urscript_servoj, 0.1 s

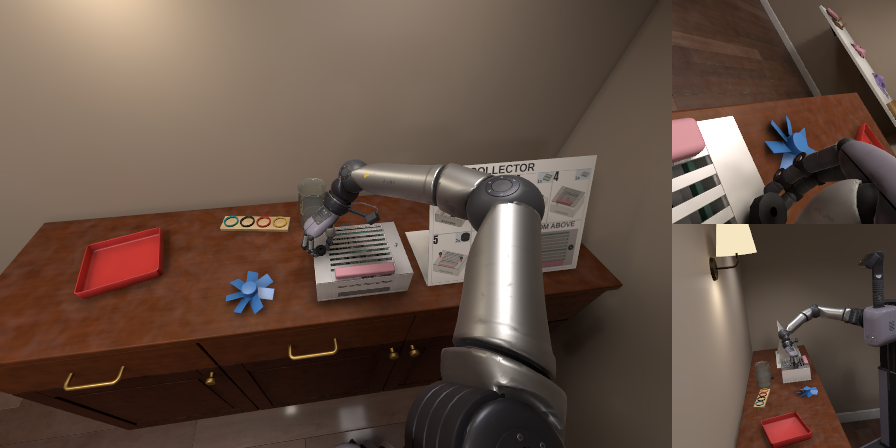R joints 114 60 46 82 145 62 94, 496 -250 958, 0 -1 -100, 10 99 -1, 19, tips 13 22 104, 20 54 106, 5 54 105, -9 34 51. Torso joints 811. Base. Head -33 46. Camera 118 -46 1485, 58 -38 -72, -55 -83 0
servoj([1.9851, 1.0396, 0.8108, 1.4301, 2.5258, 1.0755, 1.6419])
rq_move(195)
set_thumb([0.013, 0.022, 0.104])
set_index([0.020, 0.054, 0.106])
set_middle([0.005, 0.054, 0.105])
set_ring([-0.009, 0.034, 0.051])
set_torso([0.811])
set_base([0.000, 0.000, 0.0000])
set_head([-0.5845, 0.7983])

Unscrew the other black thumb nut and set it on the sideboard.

servoj([1.8287, 0.8141, 0.9067, 1.1110, 2.5544, 1.5148, 1.0860])
rq_move(242)
set_thumb([0.013, 0.036, 0.100])
set_index([0.019, 0.044, 0.102])
set_middle([0.005, 0.046, 0.102])
set_ring([-0.009, 0.034, 0.049])
set_base([0.000, 0.000, -0.0002])
